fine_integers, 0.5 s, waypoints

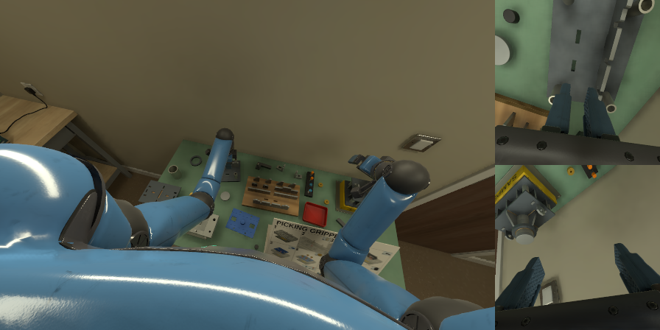R 501 -289 384, 61 -11 -79, 38 91 18, 94. L 556 249 97, -2 1 -100, 96 27 -2, 21. Base. Camera 97 19 902, 51 14 -85, 27 -96 0
50076,-28918,38430,5656,24142,498,9400,55648,24935,9656,-18884,-24882,91,2087,0,0,0

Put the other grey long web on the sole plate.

50032,-28981,38441,5656,24137,510,9400,46944,8389,11620,-19883,-23557,293,2087,-17,13,2
